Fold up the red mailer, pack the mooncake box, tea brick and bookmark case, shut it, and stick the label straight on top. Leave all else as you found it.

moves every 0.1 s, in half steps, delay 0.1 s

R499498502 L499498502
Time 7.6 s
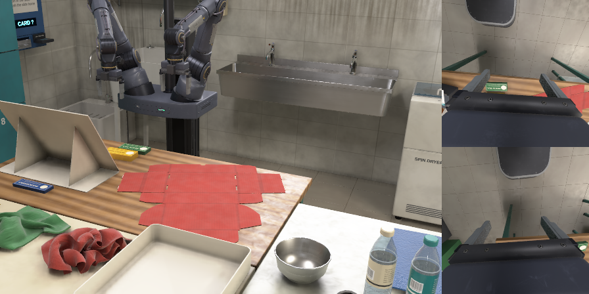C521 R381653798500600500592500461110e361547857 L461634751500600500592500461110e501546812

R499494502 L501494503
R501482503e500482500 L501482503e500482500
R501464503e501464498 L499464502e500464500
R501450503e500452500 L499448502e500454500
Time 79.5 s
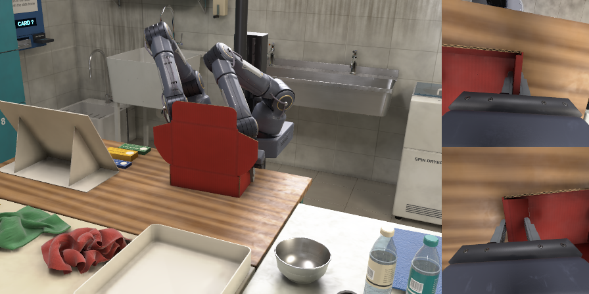C521 R480679661514597518593494464038e452571706 L536685643512594532594500465010e507584684

R506532524532496501500
R504524519522498498500
R504514512511500498483
R495504509
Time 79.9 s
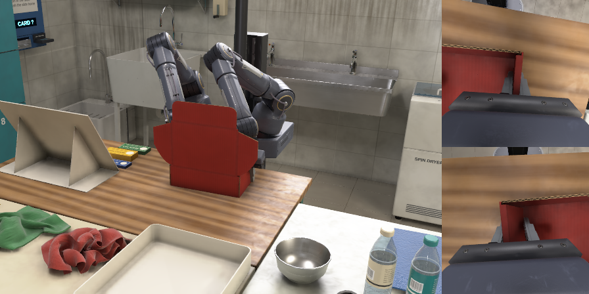C521 R480684664513593534594500465029e453577700 L536685643512594532594500465010e507584684

R493500508503500499490
R490500509502500501490
R488500508502500505490
R488500508502500505490
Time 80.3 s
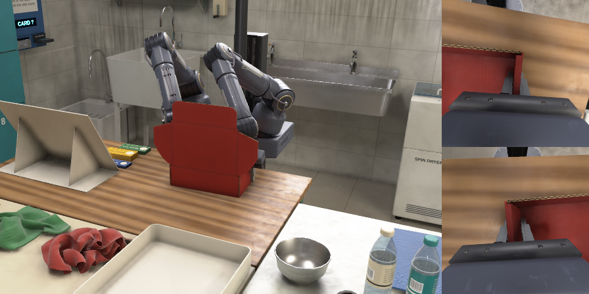C521 R479683665515593534594498465021e451577700 L536685643512594532594500465010e507584684

R489500506503500503490 L502508505
R494502504501500503492
R496502505501500503493
R496502505501500503493
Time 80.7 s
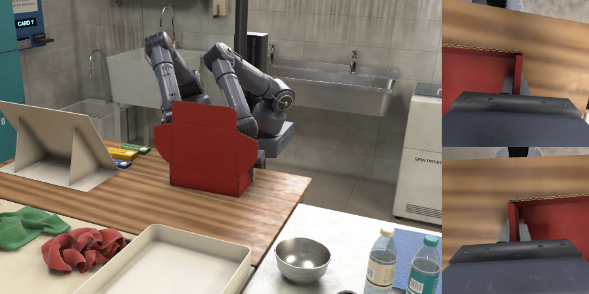C521 R478683665514593534594499465014e451577701 L536685643512594532594500465010e507584684

R496502505501500503493
hold
hold
R499508502
R499514502
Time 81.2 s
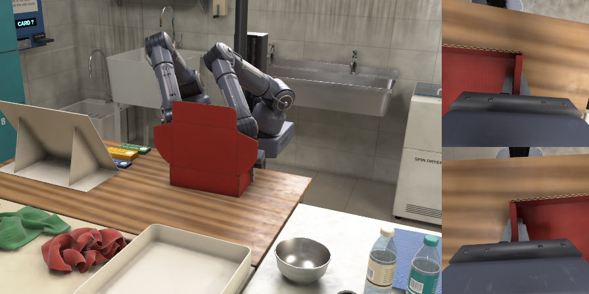C521 R478683665513593535594500465009e451577701 L536685643512594532594500465010e507584684

R499522502
R499528502
R499532504
R499534504
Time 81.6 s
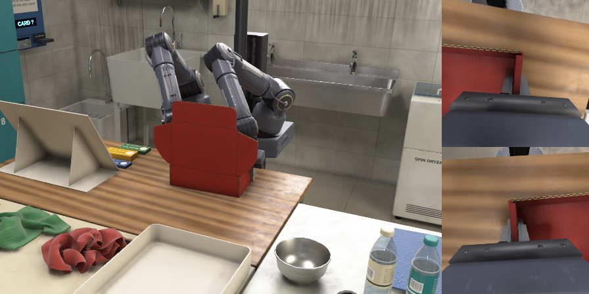C521 R478684665513593534594500465009e452577700 L536685643512594532594500465010e507584683

hold
R500530504
R500528506
hold
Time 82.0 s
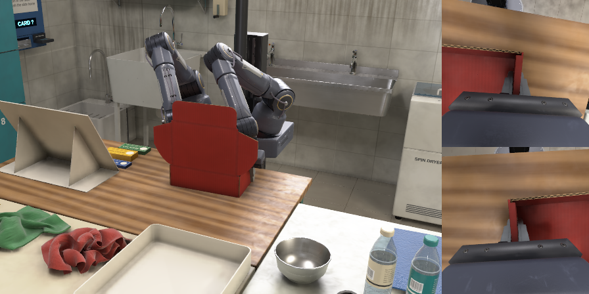C521 R478685665512594533594500465009e452577700 L536685643512594532594500465010e507584683

hold
R500520506505500498504 L500506506508498497510
R500514504505500498517 L500502506508500497516
R500506504 L499498508
R499492502503500499515 L498490506504500500510
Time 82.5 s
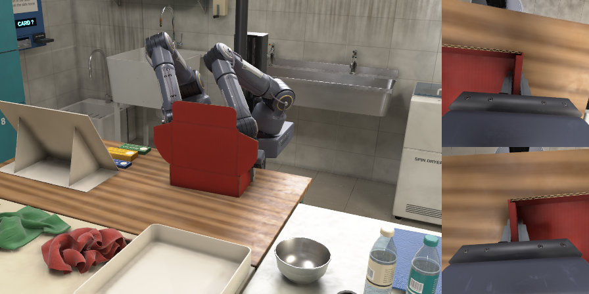C521 R478685665513594533594500465014e452577700 L536685643512594533594500465020e507585684

R496458494492500503500 L493458495490500505500
R492420482477500508504 L492422482475500510504
R492400477467500513500e503430570 L492400477468502511500
R486404480467502513504 L494402476467504513500
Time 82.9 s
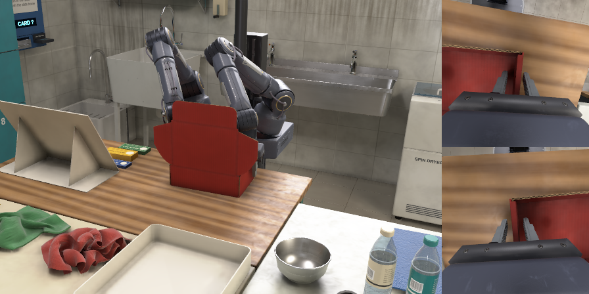C521 R476674662508597522593500465033e452567710 L535674640508597522594500465034e510574693

R472430494477514510500 L503422480474514511500
R459456512484528507503 L515442484482524508500e541452533
R449484525493534506500 L521462489488530504500
R447494533497538503503 L526472495492534503500
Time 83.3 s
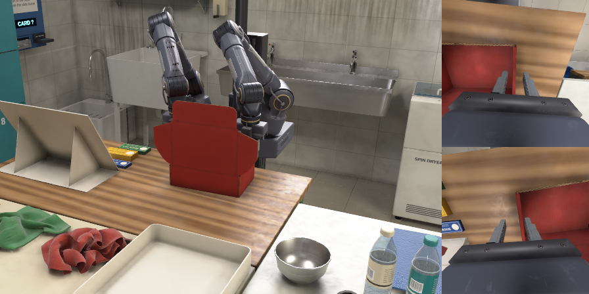C521 R470661662503600506588500452041e451558723 L536659636502600505589500454034e519563702

R448500534499538502500 L527478497495534502500
R448500534499538502503 L526478499493534502500
R448500536499538502500 L527478497492534503500e527480508
R450500536499538502504 L526478499494534504500e515488506
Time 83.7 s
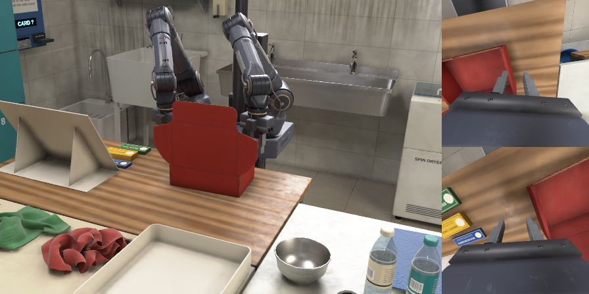C521 R458661669503600504571501430047e448556730 L541654636501600499574499433034e526558704

R450500534499536502500 L525478497495534502500e509494505
R448500534499538502503 L525478497493534502500e510494508
R448498534499538502500 L525478497493532502500e521488508
R448498534499536502503 L524476499495532502500e521486506
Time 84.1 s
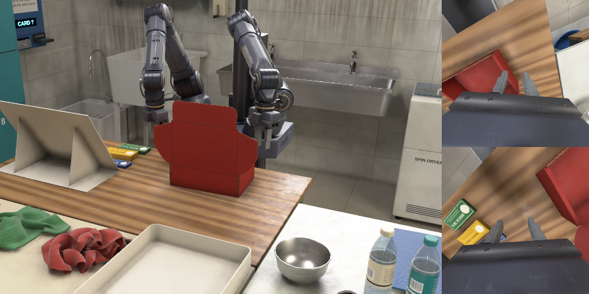C521 R447661676503600503549501413054e446554737 L546649635498600495555497417034e529556706

R448500534499536502500 L526478499495534502500e516490504
R448500536499538502503 L525478497492534503500e512492502
R450500536501538503500 L525478497492534503500e512494502
R448498534501538503504 L526476499495534502497e515494501
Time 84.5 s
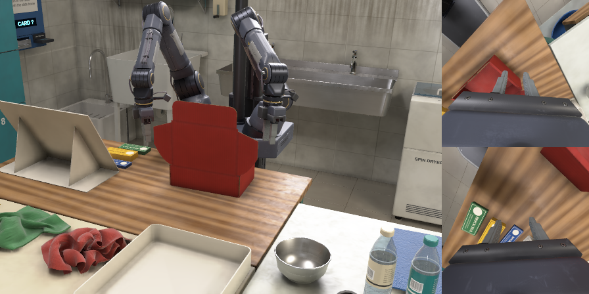C521 R436661683502600502524501403060e445552742 L551644634494599491534494406034e532554707

R448500534499538502500 L526476499495534502500e523490502
R448498534499538504503 L525478497493534502500e523488500
R450500534499538504500 L524478499492534503500e520492499
R448502534499538502503 L526476499494534504500e518494498
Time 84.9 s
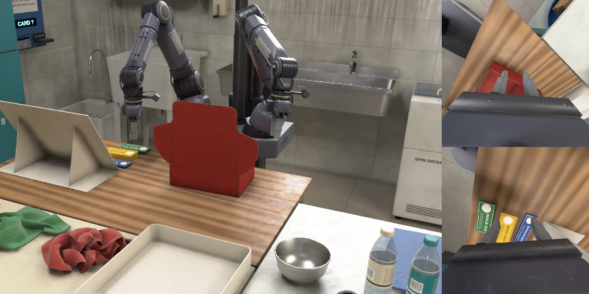C521 R425661689501600501497501400067e443552746 L557640633490599489509490401031e537551707

R448508536499536502500 L526476499495532502500e526492499
R450518534499536502500 L525478497493532502500e524492499
R464550527499528502500 L518484498495524502500e512496496
R476574517499518502500 L513490501497516501500e502500494
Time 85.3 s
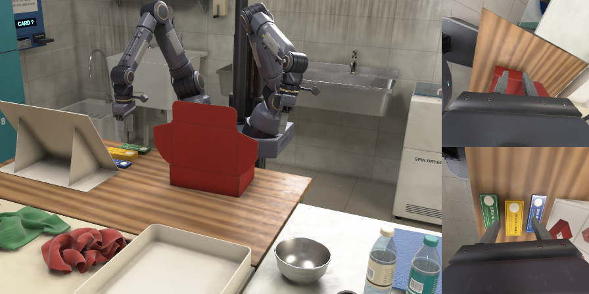C521 R414664696500600500470500404070e441553746 L561635633485598487486485402031e541550707

R491556507 L506494500
R499522504
hold
R502498501500500500500 L501500503
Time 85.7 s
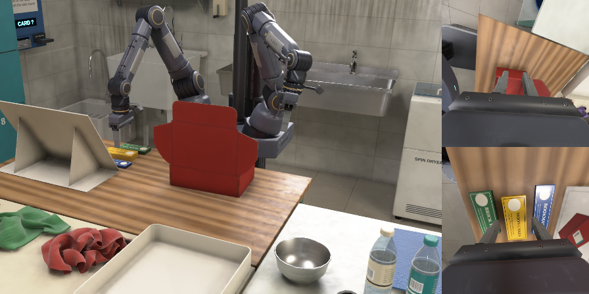C521 R412674698500600500466500406070e439555741 L562634633484598488482485403031e541550707

R500498500
hold
hold
hold
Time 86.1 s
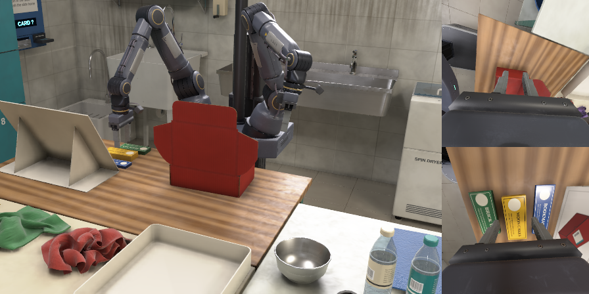C521 R412674698500600500466500406070e439555741 L562634633484598488482485403031e541550707

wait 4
L502500501
L500500496497502501500
L495502485492506503500
L490502475488508504500
L487502463481510504500e507500492
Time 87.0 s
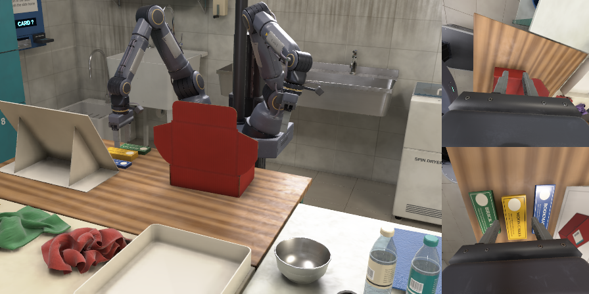C521 R412674698500600500466500406070e439555741 L561635630482597484479480404031e542550706

L482500452476512506500e509500488
L479498443472514506500e516498487
L478494434466516506500e520496486
L477490427461514506500e525498486
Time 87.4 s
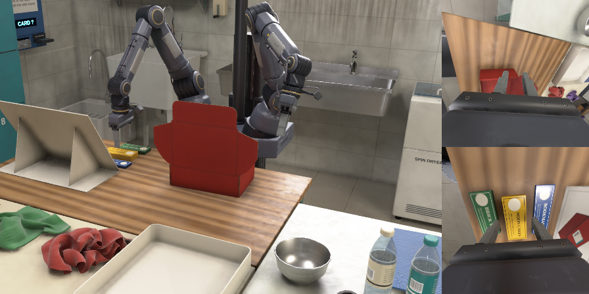C521 R412674697500600500466500406070e439555741 L557635619477593470472464411031e544550704

L478484419457512505500e529498486
L484476414454510502500e534496485
L492470415451506498500e535496486
L500464416451498494500e537496488
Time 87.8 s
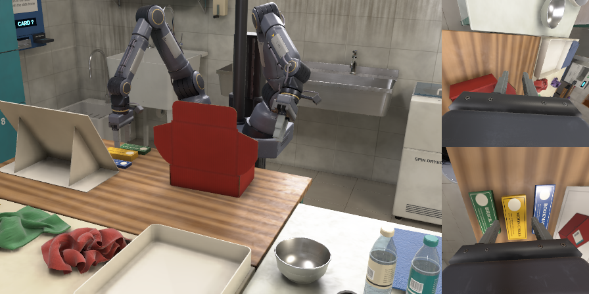C521 R412674697500600500466500406070e439555741 L553631600472577443465436431031e551549700

L511460421452492490500e541496488
L527460431458486488500e543496489
L541462443463480484500e547498490
L554466454471474480500e550498493
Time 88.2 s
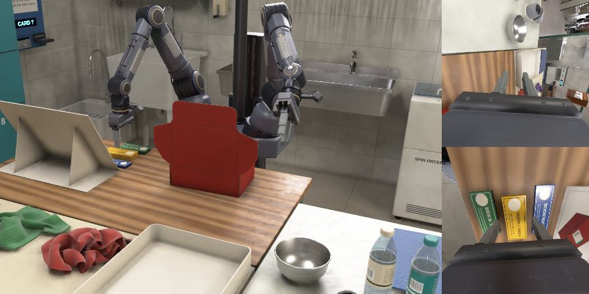C521 R412674697500600500466500406070e439555741 L558623584484558420464421450031e560548698

L564474473483470478500e549500495
L569486493494466476500e546500496
L573496507505464476500e545502496
L572512519519464479500e539504489
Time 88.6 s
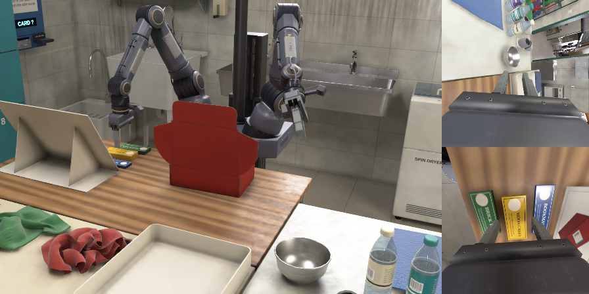C521 R412674698500600500466500406070e439555741 L572620581513553416463424446031e570548697

L565528525531466486500e529508479
L553540529536468495500e522512470
L537550532542472503500e518516464
L520552536544478508500e521518463
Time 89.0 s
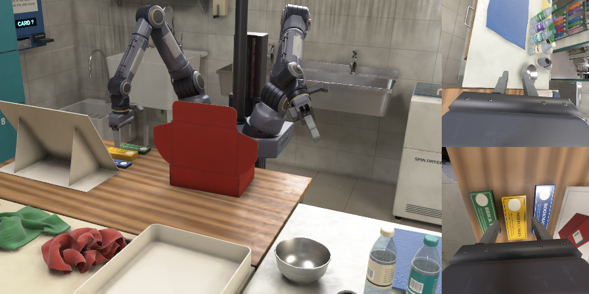C521 R412674697500600500466500406070e439555741 L583628587533571437475443422031e576550692

L503550542545484515500e524518466
L488546549547490522500e525518469
L474540550547496527500e526518471
L463530550546502531500e530520473
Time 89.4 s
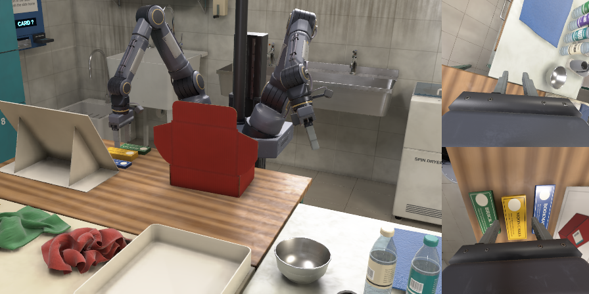C521 R412674697500600500466500406070e439555741 L581638596524591468488470405031e581554686

L457518550542508536500e532518478
L452506548537512538500e531518482
L449494543532514540500e530516484
L449484538529516541500e529516486
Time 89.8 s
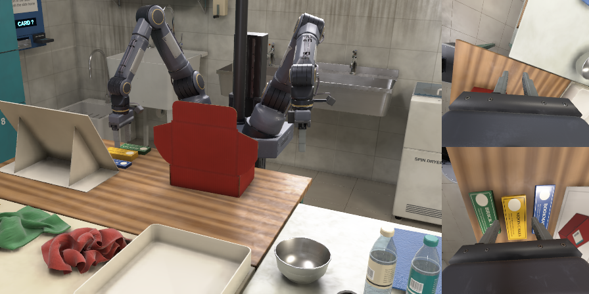C521 R412674697500600500466500406070e439555741 L572640604501600491486491401031e586557683

L455474534523516539500e528516489
L461468530518516537500e524514492
L464464527514516535500e524512494
L471466521511514532500e520510493
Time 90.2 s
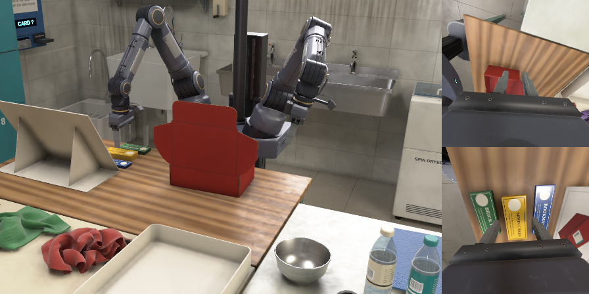C521 R412673697500600500466500406070e439555741 L562634612471595509474501404031e593560681

L478470517509512527500e517510494
L483472515507510522500e514510497
L487478512502508516500e510508497
L493484508502506511500
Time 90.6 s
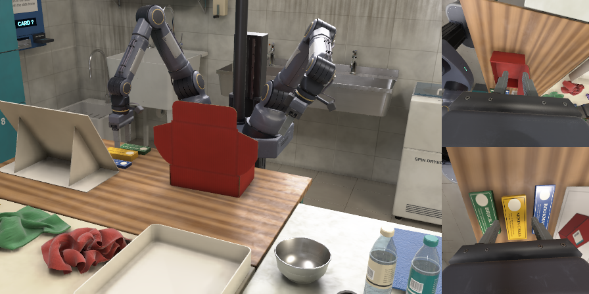C521 R412674697500600500466500406070e439555741 L558628614457589516466501406031e596562681

L498492506
L499496504
hold
hold
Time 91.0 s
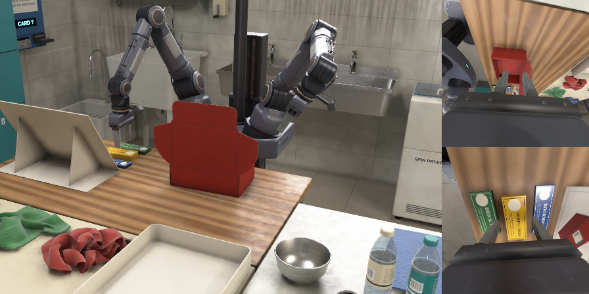C521 R412674697500600500466500406070e439555741 L557627615455587517465500406031e596562681

hold
R501532503
R501564503
R499570504
R499552502
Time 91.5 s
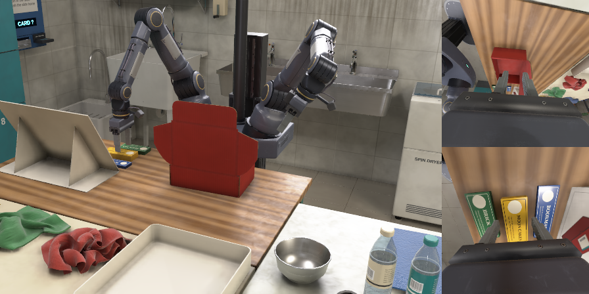C521 R413682698500600500466500406070e436560734 L557627615455587517465500406031e596562681

R501528503
hold
hold
R499498502500500500482
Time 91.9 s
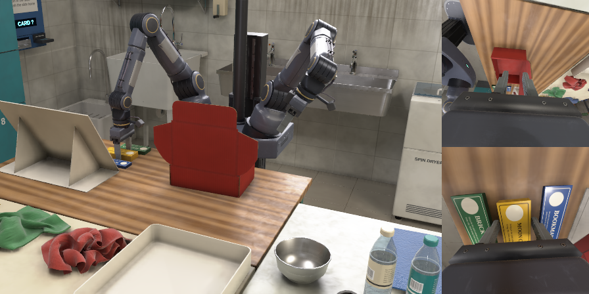C521 R413687698500600500466500406070e434562732 L557627615455587517465500406031e596562681

hold
hold
hold
hold
hold
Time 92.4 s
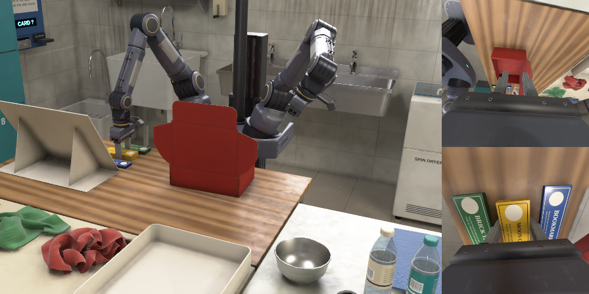C521 R412687698500600500466500406057e434562732 L557627615455587517465500406031e596562681

R500492500
R500458500
R499428502
R501440503
R501476503
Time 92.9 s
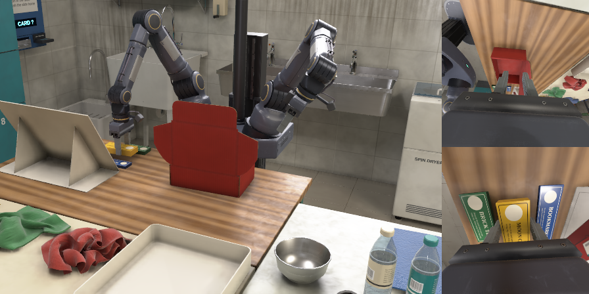C521 R412680698500600500466500406057e437558737 L557627615455587517465500406031e596562681

hold
hold
hold
hold
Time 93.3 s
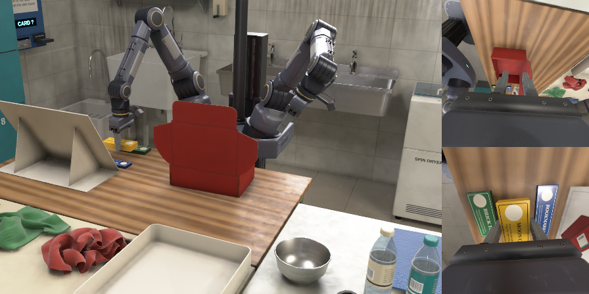C521 R412677698500600500466500406057e438557739 L557627615455587517465500406031e596562681

hold
R499500502
hold
R499498502
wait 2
R502454501
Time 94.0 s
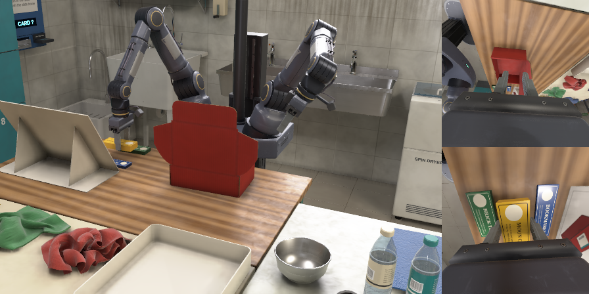C521 R412677698500600500466500406057e438557739 L557627615455587517465500406031e596562681

R505416498500496500500
R520416486500484500500
R538444474500472500500
R546474464500464500500
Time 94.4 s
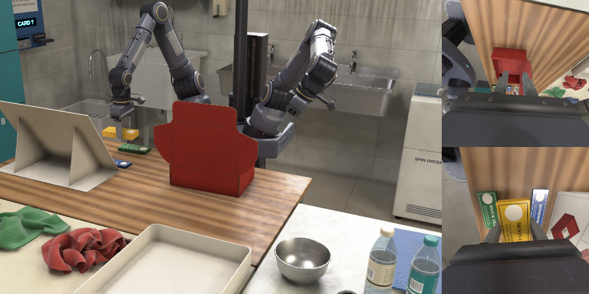C521 R416662695500600500476500403057e443552748 L557627615455587517465500406031e596562681

R549490463500462500500
R550496464500462500500
R550498466500464500500
R550498464498462499500
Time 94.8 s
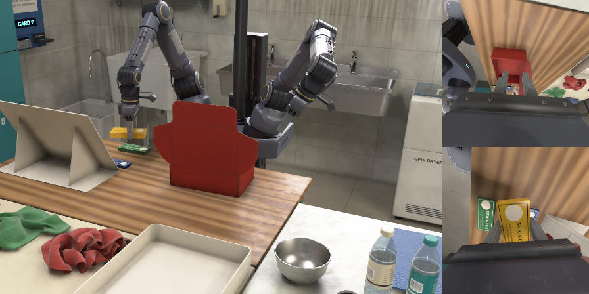C521 R427661687499600500503500400057e444552744 L557627615455587517465500406031e596562681

R549500463498464499500
R549498463500464500500
R550498464500462500500
R553498463498462499500
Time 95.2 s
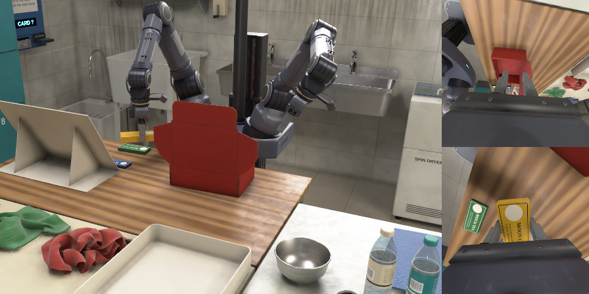C521 R437661679500600500530500405057e446553739 L557627615455587517465500406031e596562681

R555498463498464499500
R558498462500464500500
R563498460500462500500
R570498458500462500500
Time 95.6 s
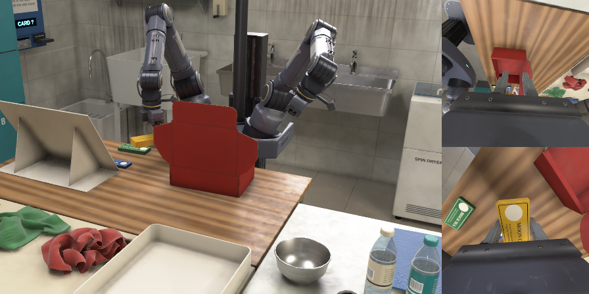C521 R449661670500600500554500416057e448555732 L557627615455587517465500406031e596562681

R579498456500464500500
R586498456498466499500
R593498459498466499500
R598498458500470500500
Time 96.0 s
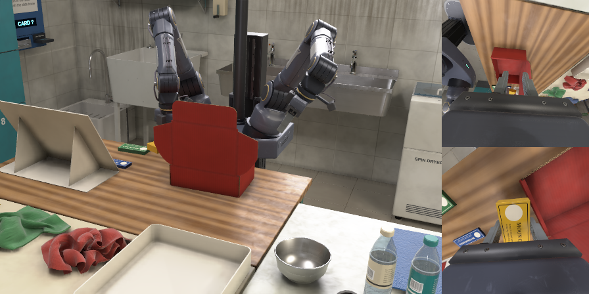C521 R467661661500600500574500433057e454557724 L557627615455587517465500406031e596562681

R599498459500474500500
R599498461498478499500
R600498464498478499500
R597498465500478500500e541526454
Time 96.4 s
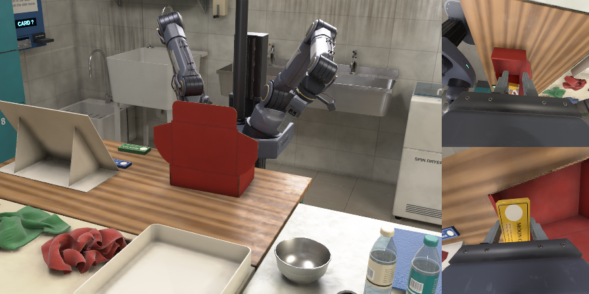C521 R489661652500600500585500447057e464561714 L558627615455587517465500406031e596562681

R598498463501478498500
R598500463499478497500
R595510466498478499500
R567542477498484499500
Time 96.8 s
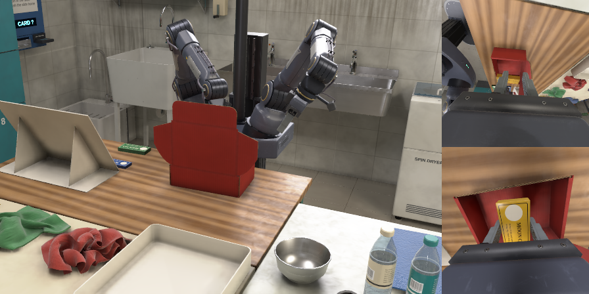C521 R509662644500600500592500462057e474568705 L558627615455587517465500406031e596562681

R532578489500492500500
R508598497
R499598502
R497572503
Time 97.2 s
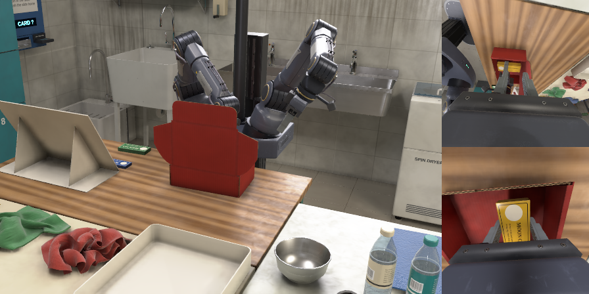C521 R514681642500600501594500465057e479577696 L557627615455587517465500406031e596562681

R499540504498500499510
R499516504
hold
hold
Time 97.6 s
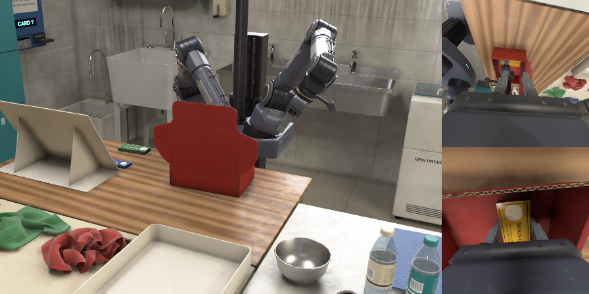C521 R514687642500600500594500465058e480580695 L558627615455587517465500406031e596562681

hold
hold
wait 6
R497454501
R497410501
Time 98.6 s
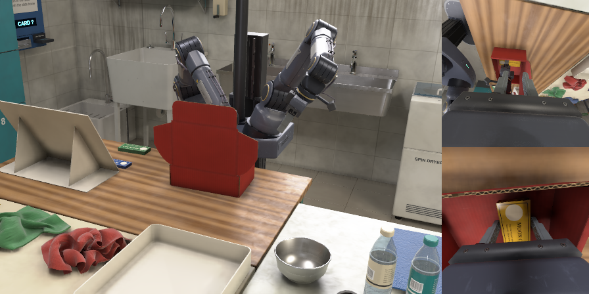C521 R514686642500600500594500465067e480578696 L558627615455587517465500406031e596562681

R499386502 L499498504
R491396507500502500500
R460422519500508500500
R426456531500516500500
